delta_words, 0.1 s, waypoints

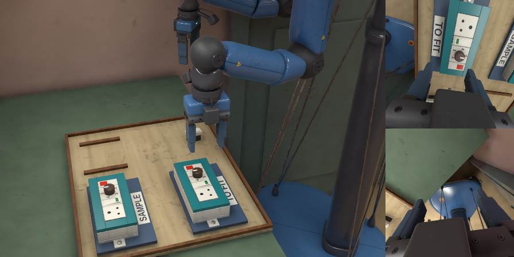R -14 627 1402, 0 100 0, 34 0 94, 94. L 29 622 892, 0 100 -1, -96 0 -27, 60. Base. Camera 775, 0 55 84, 100 0 0

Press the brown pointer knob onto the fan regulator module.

done
